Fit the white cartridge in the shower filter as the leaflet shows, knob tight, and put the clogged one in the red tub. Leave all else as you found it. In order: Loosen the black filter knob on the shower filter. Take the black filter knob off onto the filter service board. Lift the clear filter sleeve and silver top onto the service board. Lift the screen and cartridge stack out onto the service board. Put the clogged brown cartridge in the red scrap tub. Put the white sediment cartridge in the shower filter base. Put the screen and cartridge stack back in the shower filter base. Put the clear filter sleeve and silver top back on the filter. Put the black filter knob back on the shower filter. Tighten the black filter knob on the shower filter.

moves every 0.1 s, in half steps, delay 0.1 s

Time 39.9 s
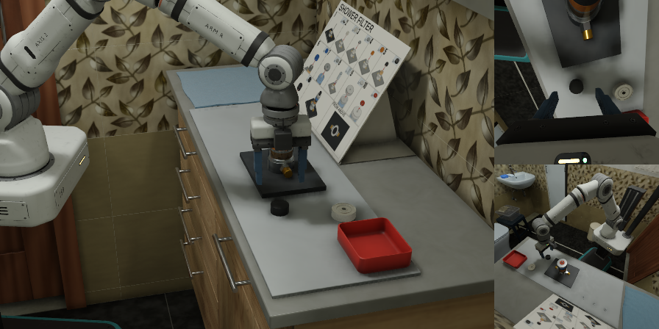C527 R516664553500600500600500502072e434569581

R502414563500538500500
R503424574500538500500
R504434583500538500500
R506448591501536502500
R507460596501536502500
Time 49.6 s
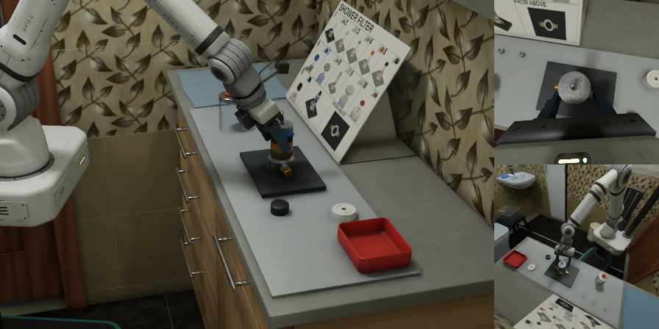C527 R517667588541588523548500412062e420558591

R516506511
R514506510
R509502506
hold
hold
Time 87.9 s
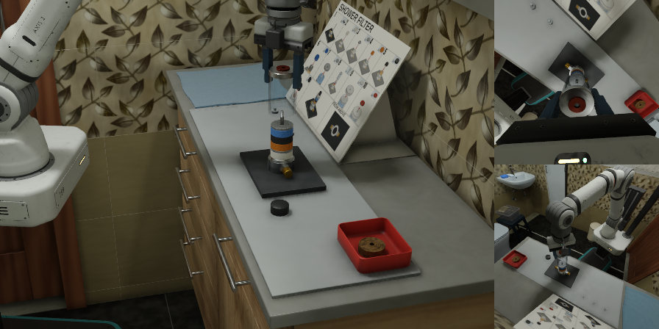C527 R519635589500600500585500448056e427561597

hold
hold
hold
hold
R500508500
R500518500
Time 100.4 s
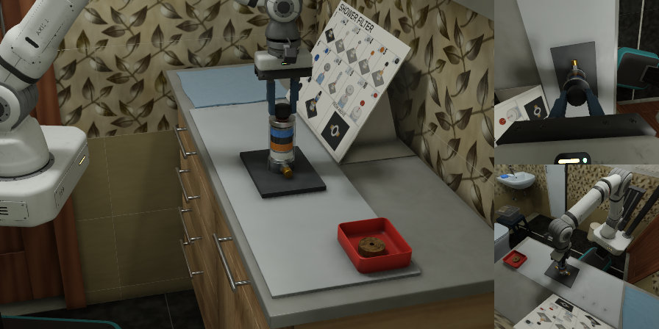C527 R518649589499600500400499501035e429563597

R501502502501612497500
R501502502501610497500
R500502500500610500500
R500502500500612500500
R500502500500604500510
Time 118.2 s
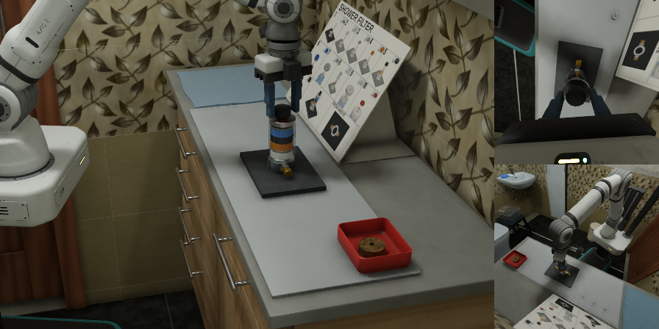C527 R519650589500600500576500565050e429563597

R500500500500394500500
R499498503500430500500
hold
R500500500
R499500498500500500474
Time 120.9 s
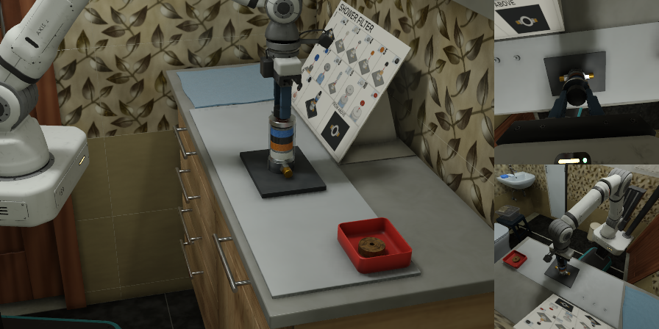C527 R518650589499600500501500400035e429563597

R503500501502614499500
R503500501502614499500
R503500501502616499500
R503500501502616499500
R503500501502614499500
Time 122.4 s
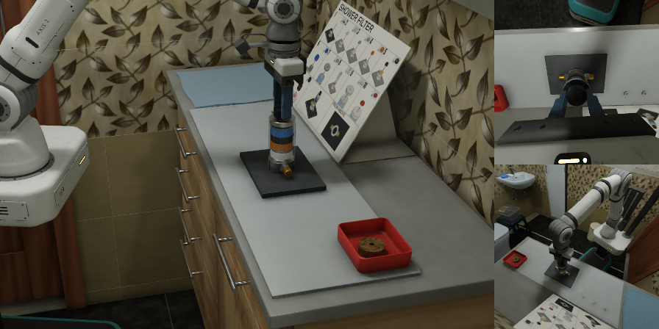C527 R519650589500600500481500598045e430563597

hold
R500498500500492500505
R500500500500454500500
R500500500500414500500
R500500500500392500500
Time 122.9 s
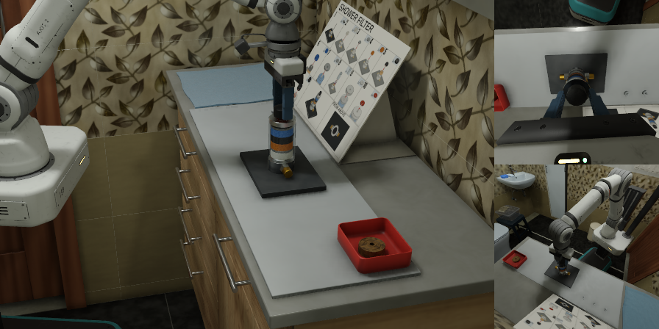C527 R519650589500600500454500589050e429563597

R500500500500388500500
R500500500500388500500
R500500500500388500500
R500498500500388500500
R500498500500388500500
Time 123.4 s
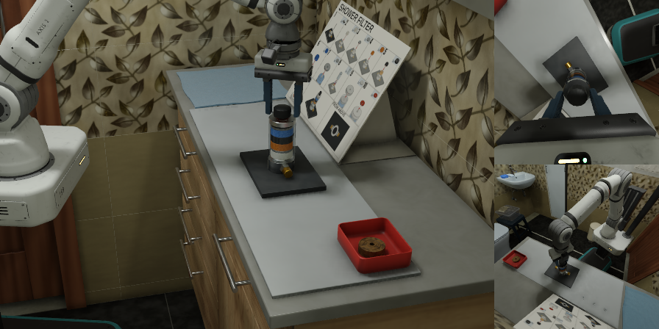C527 R519650589500600500400500509050e429563597

R498500501499388498500
R500500500499386498500
R500500500498386501500
R499500498498388501500
R500500500500388500500
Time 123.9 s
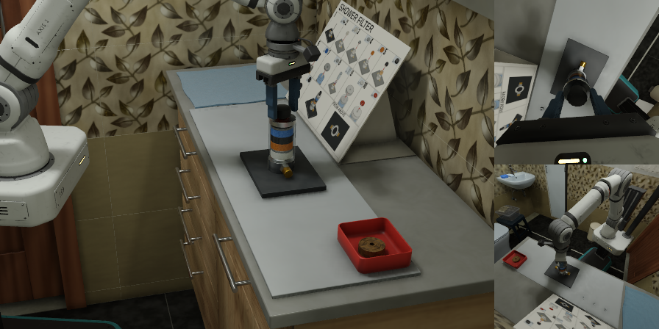C527 R519650589500600500439500421050e430563597

R498498501500388500500
R500500500500388500500
R500500500500388500500
R499500498500388500500
R500498500497388499500
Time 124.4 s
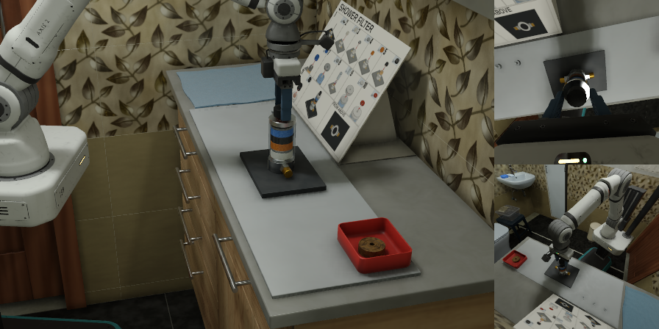C527 R519650589500600501534501406050e430563597

R500498500497386499500
R498500501500386500500
R499500498500388500500
R500500500500388500500
R500498500500388500500
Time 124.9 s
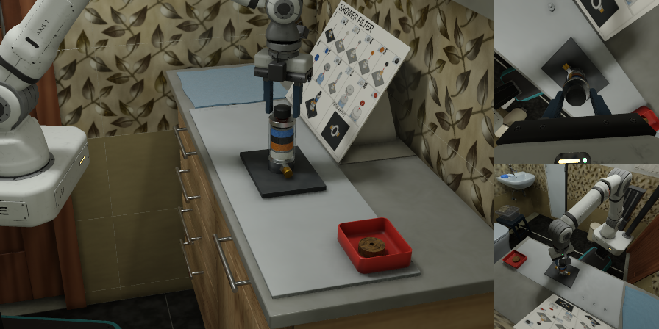C527 R519650589500600500598500479050e430563597

R500500500500388500500
R500500500499388498500
R498500501499394498500
R498498501500432500500
R500500500500474500500
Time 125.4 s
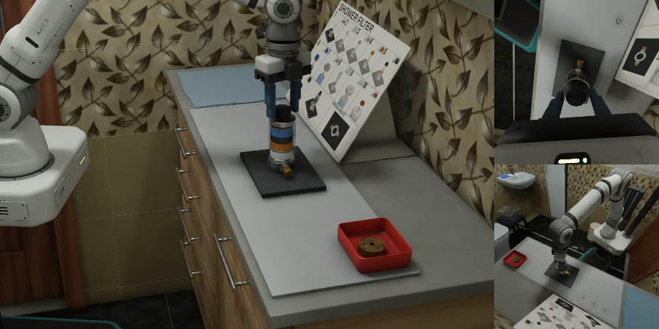C527 R519650589500600500578500563050e429563597

R502500499500496500500
R500500500500500500474
hold
hold
hold
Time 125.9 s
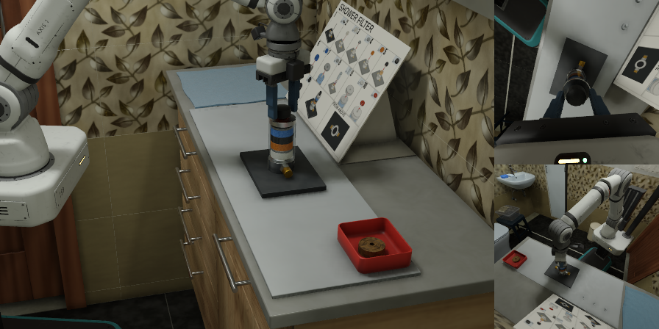C527 R519650589500600500577500564038e429563597

hold
hold
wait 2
R501500502500544500500
R501500502500588500500
R501500502500610500500
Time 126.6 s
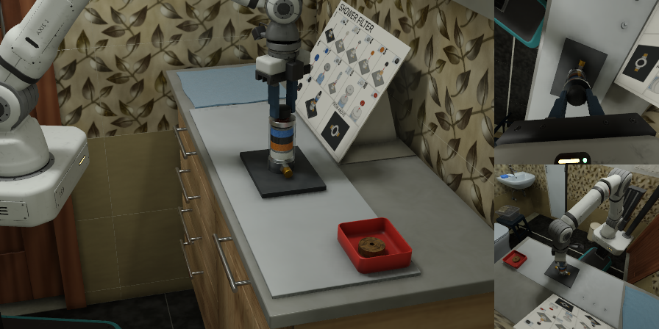C527 R519650589500600500588500548035e430563597

R501500502500612500500
R501500502500612500500
R501500502500612500500
R501500502502612499500
R501500502502612499500
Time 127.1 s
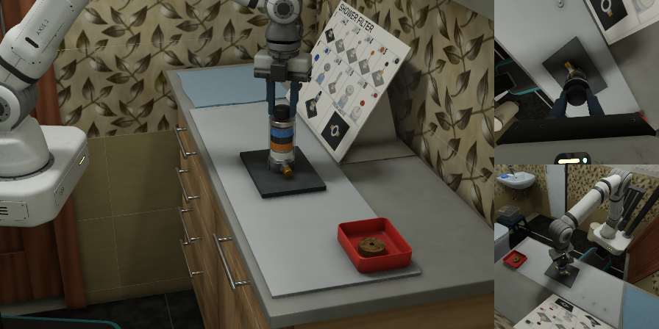C527 R518650589500600500588500453035e429563597

R503500501502612499500
R503500501500612500500
R503500501502614499500
R503500501502614499500
R503500501502612499500
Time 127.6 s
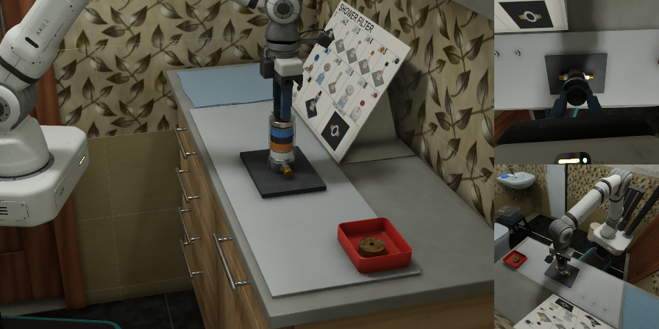C527 R518650589500600500509500400035e429563597

R503500501502612499500
R503500501502612499500
R503500501502612499500
R503500501502614499500
R502500499502614499500
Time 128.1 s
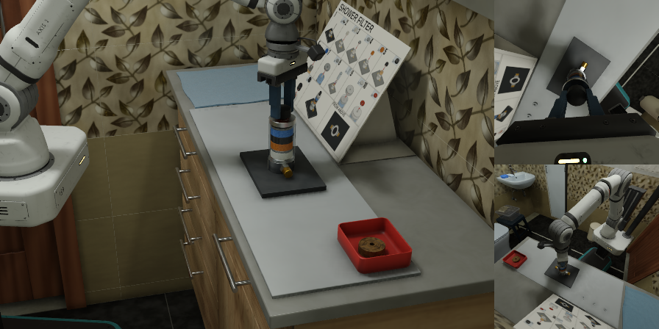C527 R518650590499600500422500437035e430563597

R502500499502614499500
R502500499502608499500
R503500501500570500500
R503500501500528500500
hold
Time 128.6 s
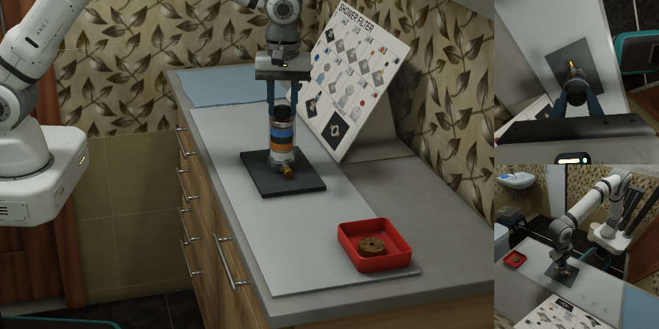C527 R518650589500600500401500512034e430563597

hold
R503500501500540500500
R503500501500572500500
R503500501500560500500
hold
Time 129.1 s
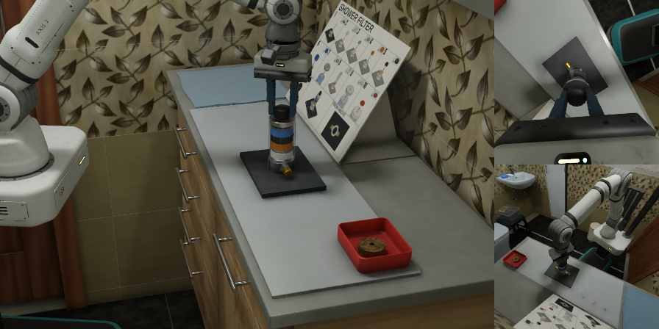C527 R518650589500600500409500541034e429563597

hold
hold
R503498501500504500522
hold
hold
R500500500
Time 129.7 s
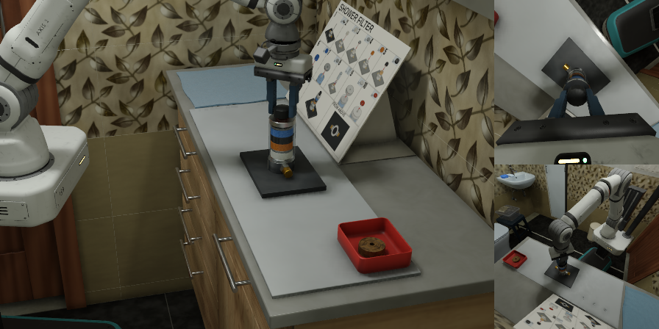C527 R519650589500600500411500546045e430563597

hold
hold
R498494501
R498480501
R494462499
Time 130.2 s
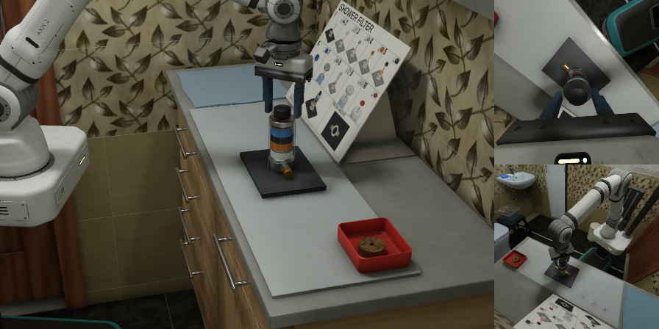C527 R519649590500600500412500547056e429563597

R491446497
R471438492
R446436487
R423444481
R415454479
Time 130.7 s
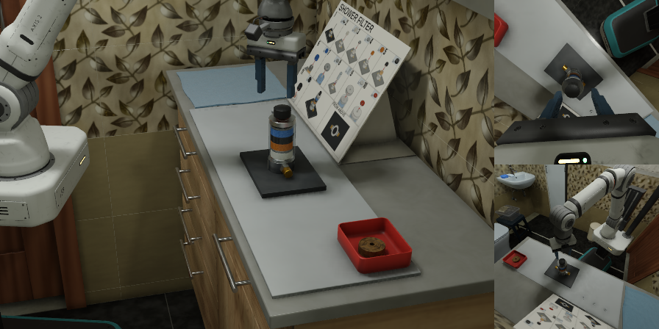C527 R511635588500600500411500547056e417555597

R426468481
R446480487
R471492492
R489498498
R497498499
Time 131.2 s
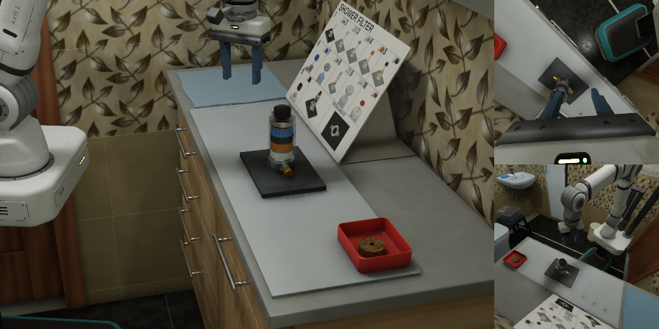C527 R497629584500600500411500547056e406550597

hold
hold
hold
hold
hold
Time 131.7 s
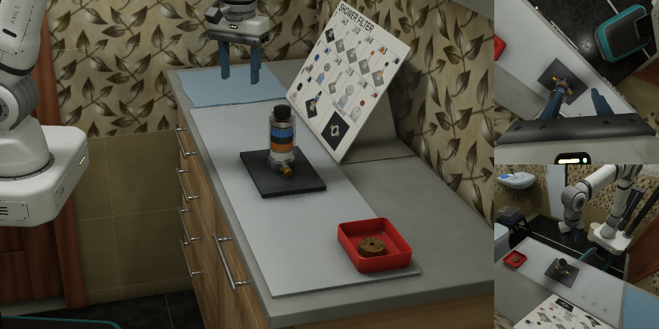C527 R497629584500600500411500547056e406550597

R500500500
hold
hold
hold
hold
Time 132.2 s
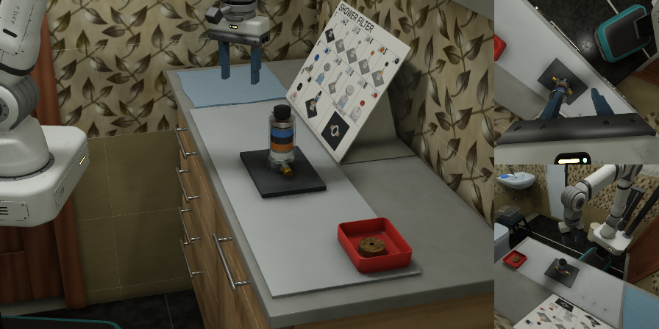C527 R497629584500600500412500547056e406550597

done
